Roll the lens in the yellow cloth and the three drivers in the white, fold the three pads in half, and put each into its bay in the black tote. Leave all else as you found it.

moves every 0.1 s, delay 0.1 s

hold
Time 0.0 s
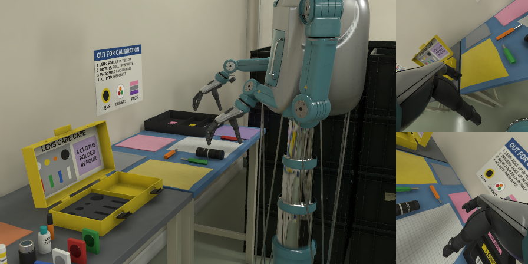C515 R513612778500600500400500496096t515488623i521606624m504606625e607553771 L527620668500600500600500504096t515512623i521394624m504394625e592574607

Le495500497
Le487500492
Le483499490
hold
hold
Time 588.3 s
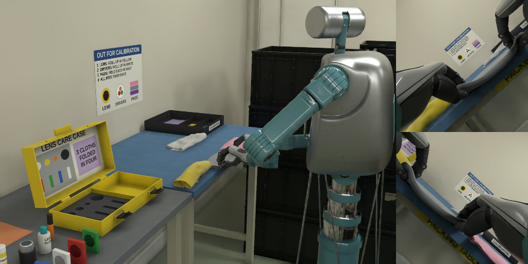C515 R546656745432571519432429518000t516540623i522555625m505555624e665633751 L529656704439571537560571464001t516459623i522443625m504443624e555609614

hold
Rt502524489i497483492
Lt502476489
hold
Lm500508497
R500498500 L500499501499500499500
R500495500499500499500 L500496501
R498493501499500498500 L499493501499500498500t502475488i497517493
R497491501499500496500 L498491501498500497500
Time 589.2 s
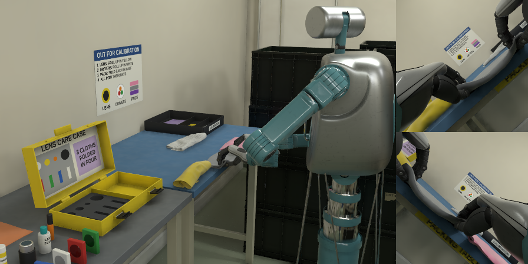C515 R546655744432571518431430519000t516540623i522555625m505555624e665633752 L529655705440571536561570463001t517459623i523444625m504444625e554609613

R497488501499500496500 L496489501498500496500
R497487502499500496500 L496487501498500496500
R496486502499500495500 L496486501497500496500
R495486501499499495500 L496486502497500496500e491488500
R495485502499500495500 L495485503497500495500
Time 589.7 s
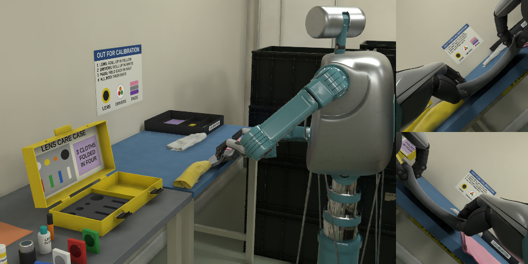C515 R544649745438577517426436520000t516540623i522555625m505555624e661632757 L527649705445577533566564460000t517459623i524445625m504444624e551605612

R494485503498500494500 L494484503497500495500
R493483503498500494500 L492483504497500495500
R491481505498500493500 L491482505497500494500
R490480506498500493500 L490480506496500494500
R489480506498500493500 L489479506496500494500
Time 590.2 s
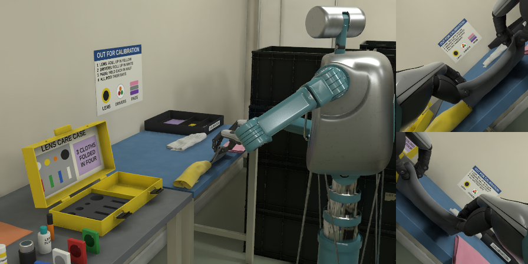C515 R541641747447583514420445522000t516540623i522555625m505554624e652630763 L524641707453583529571555457000t516459623i524445625m504444624e547598613

R488480507499500494500 L489480507497500494500e489482506
R488480507499500494500 L488481508497500495500e489482507
R488481508498500494500 L487481509497500495500e491484508
R487482510498500495500 L487481510497500496500e492485509
R486482512499500496500 L486482512498499496500e493486512
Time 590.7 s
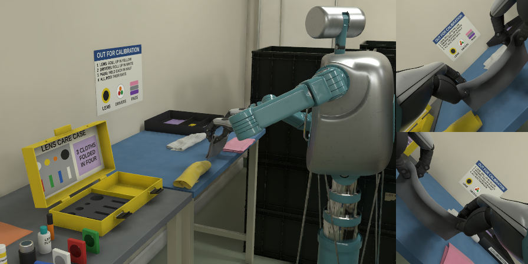C515 R535630750457589512414455523000t516540623i522555625m505554624e639626768 L518630711461589523576545454000t516459623i524445625m504444624e541589616

R485482513499501496500 L485483514498499496500e493486515
R484483515499501496500 L484483516498499497500
R484484516499501497500 L484484517498499497500
R483486517499501498500 L484486517499499497500
R483490516499501498500 L484489516499499498500
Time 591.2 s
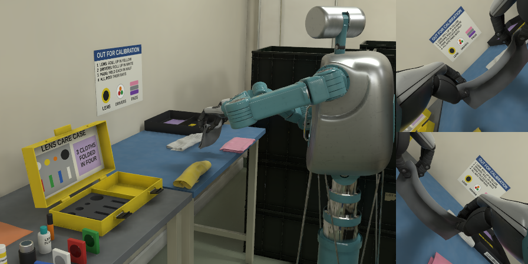C515 R527621758464593510411462525000t516540623i522555625m505554623e627620771 L510621718467593519580538453000t516459623i524445625m504444624e538582624

R482492516500501498500 L484492515499499499500
R480494517500501499500 L484494516
R477496519 L483496517500499500500e500493518
R475497520500501500500 L482497517
R475497520 L482497517500499499500
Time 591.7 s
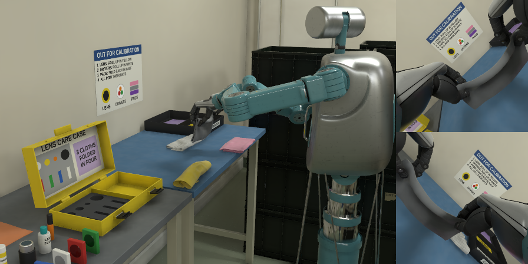C515 R517617767467594510410465527000t516540623i522555625m505554623e618613773 L501617727469594517582535454000t516459623i524445625m504444624e537579634

R475497520500501500500 L483497517500499499500
R476497519 L484497516500499500500
R478498517 L486498514
R481498513500500500500 L488498511
R486499511 L491499508500499500500
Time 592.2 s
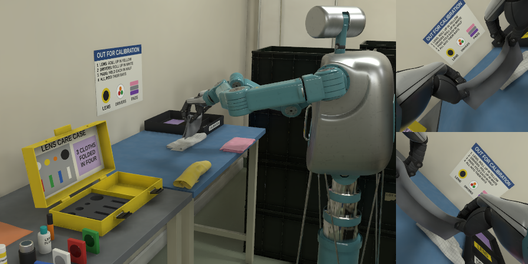C515 R504616777467594510410466528000t516540623i522555625m505554623e609605773 L492616736470594516583534456000t516459623i524445625m504444624e539577644

R492499507500501500500 L495499505
L498500503
R499499500 L499500500
hold
hold
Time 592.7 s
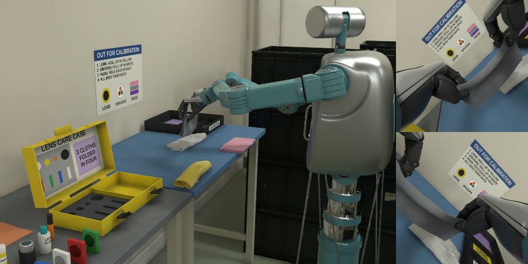C515 R500616781468594510411466529000t516540623i522555625m505554623e606602773 L490616739470594516583534456000t516459623i524445625m504444624e540577648

hold
hold
hold
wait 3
Re499503496
Re498506490
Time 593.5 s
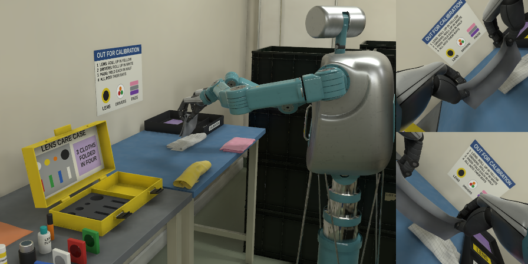C515 R499616780467594510411466529000t516540623i522555625m505554623e606602773 L490616738470594516583534456000t516459623i524445625m504444624e540577648

Re498506488
hold
hold
hold
hold
hold
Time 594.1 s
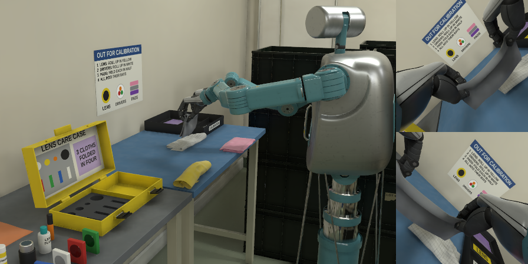C515 R499616781467594510411466529000t516540623i522555625m505554623e605604769 L490616738470594516583534456000t516459623i524445625m504444624e539577648

R500500500
hold
B502499499
B507495498
B514489496
B522482493
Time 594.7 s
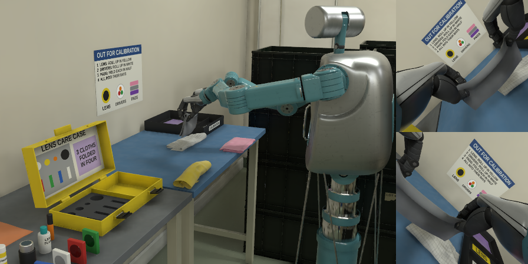C515 R499615783467594511411466530000t516540623i522555625m505554623e605604770 L489615741470594516583534456000t516459623i524445625m504444624e539577649

B529477490
B536472488
B541468486
B545464485
B548462484
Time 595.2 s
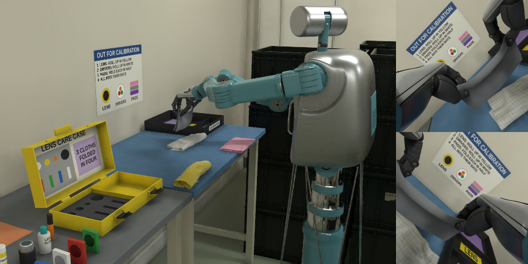C515 R492616811468594512412466534000t516540623i522555625m505554623e598604791 L480616770471594517581534452000t516459623i524445625m504444624e527577673

B550460483
B551459482
B551459482
B550461483
B548463484
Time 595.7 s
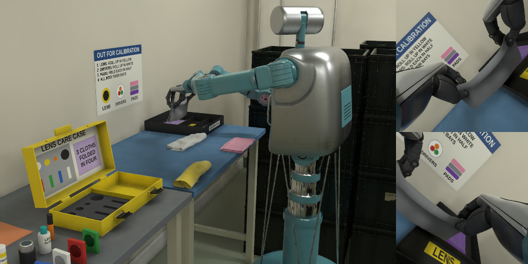C515 R485616854469594514415466539000t515540623i522555625m505554624e589604827 L470616814472594519578534447000t516459623i524445625m504444624e511577713

B544465485
B539469487
B534474489
B528479491
B520484493
